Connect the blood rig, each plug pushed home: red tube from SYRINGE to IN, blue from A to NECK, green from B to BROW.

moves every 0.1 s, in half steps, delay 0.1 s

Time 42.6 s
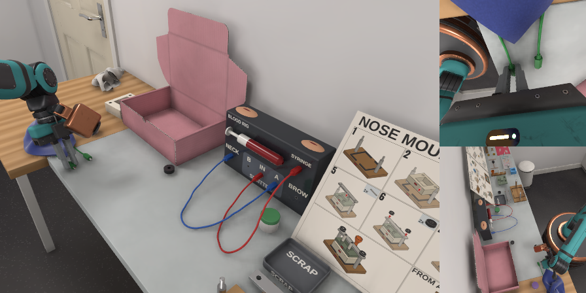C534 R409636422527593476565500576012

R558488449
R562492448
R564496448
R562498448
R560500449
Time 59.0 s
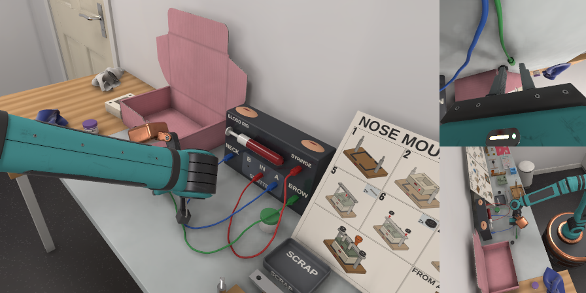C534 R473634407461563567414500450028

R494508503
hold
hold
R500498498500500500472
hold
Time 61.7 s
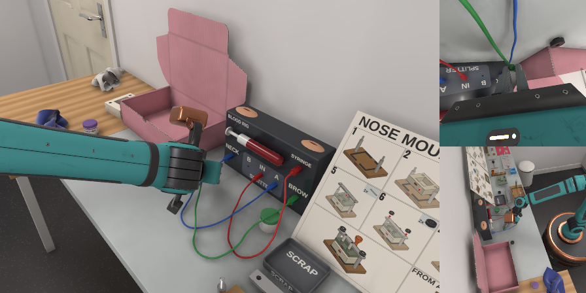C534 R501625408524562575405500530013

R544502494500546500500
R544502494500546498500
R544502494500546498500
R546502494500546498500
R546502500502540498500
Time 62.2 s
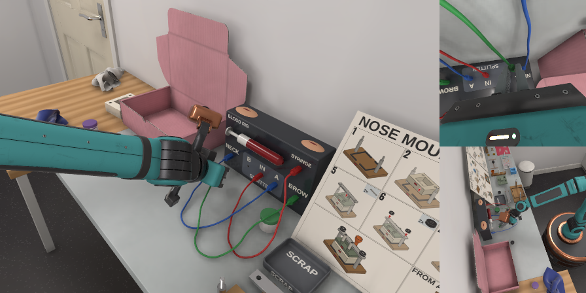C534 R510626407547562563420500560013

R547502510502534498500
R544502518502522498500
R538500525
R526500520
R513498511
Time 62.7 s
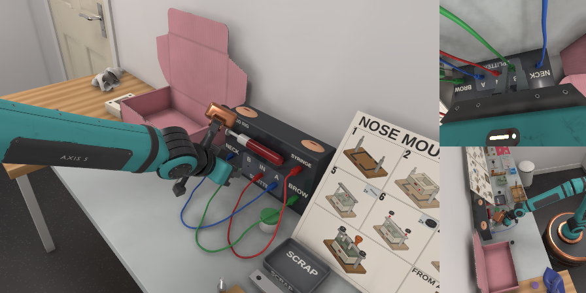C534 R520627410559561554433500574013

hold
hold
hold
R502498502
R506498505
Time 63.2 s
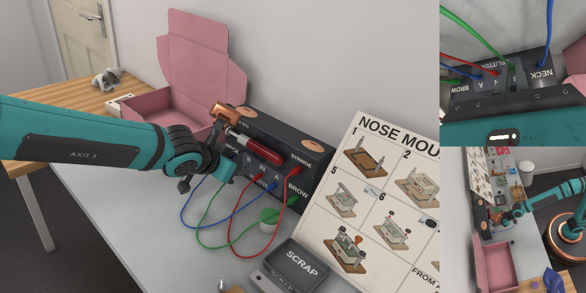C534 R521627412559560554433500574013

R511498509
R513498511
R513498511
R513498511
R513496513
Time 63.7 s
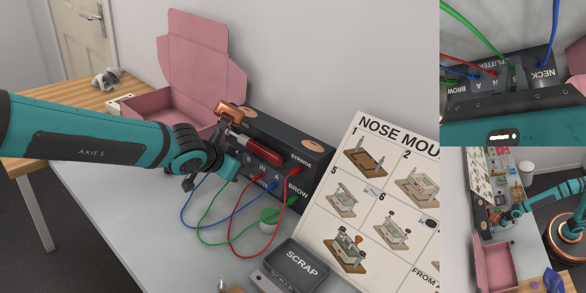C534 R523627413559561553433500574013

R513498513
R511498511
R507498507
hold
hold
R504498504
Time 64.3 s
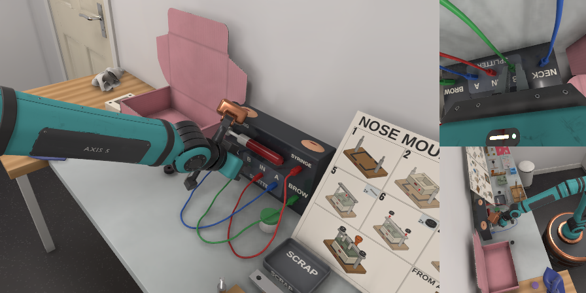C534 R524627414558562553433500574013

R502498502
R498498500
R496498498
hold
hold
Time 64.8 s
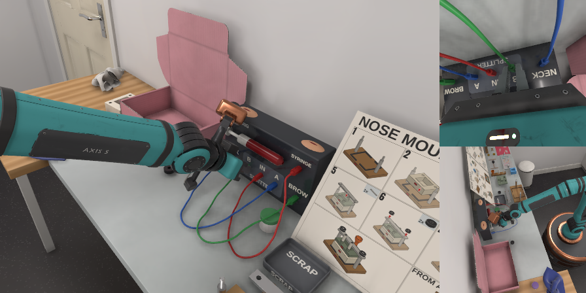C534 R524627414559560554433500574013

hold
R498498498500500500515
R498498498500500500512
R498496498
hold
R493490493
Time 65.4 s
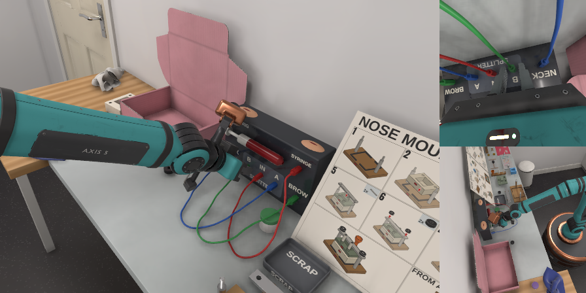C534 R524627414559560554433500574025

R485482485
R467462469
R448436452
R437414441
R434396437498500502500
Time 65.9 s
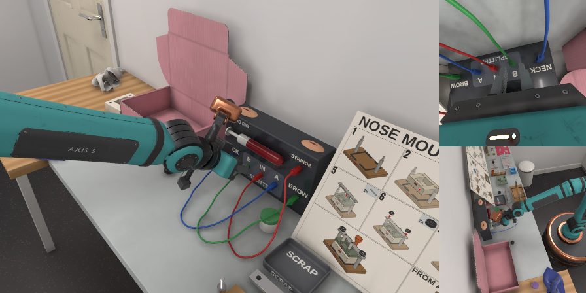C534 R518620409559560554433500574025

R450400432493500509510
R475414422483500517500
R502440411476500528518
R520460408471500533500
R530476411469500535510
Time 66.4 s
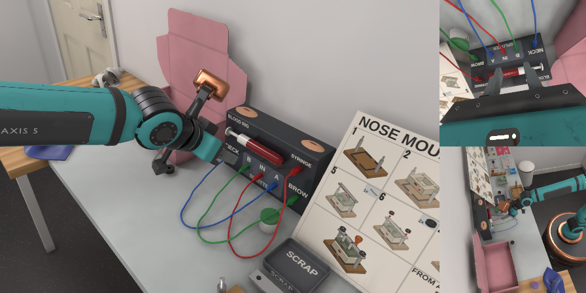C534 R512603393552571548433500574047

R533482415467500535500
R530484425471500531503
R523488440476500524500
R513490461485500515500
hold
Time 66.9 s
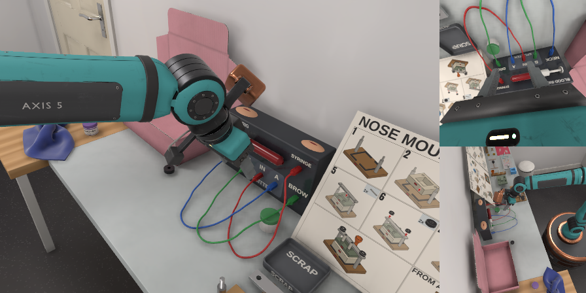C534 R518599378535588532432500574060

hold
hold
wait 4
R500498500
hold
hold
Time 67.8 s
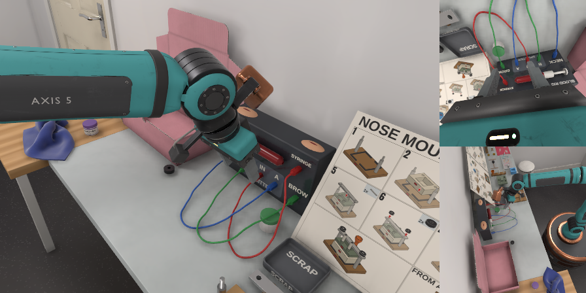C534 R518599376533590530433500574060

R498498500
hold
hold
hold
hold
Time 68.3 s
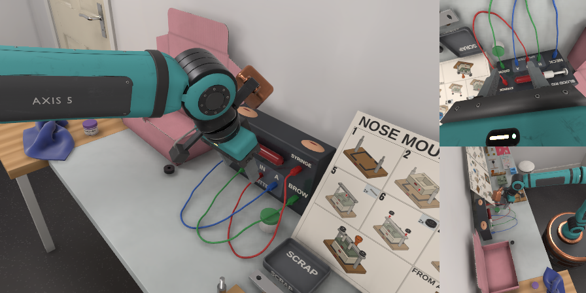C534 R518599377533590530433500574060

hold
hold
hold
hold
hold
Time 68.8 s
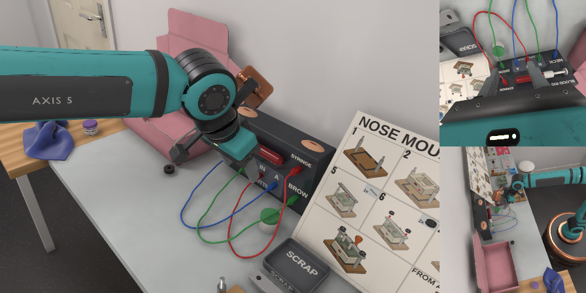C534 R518599377533590530433500574060

done
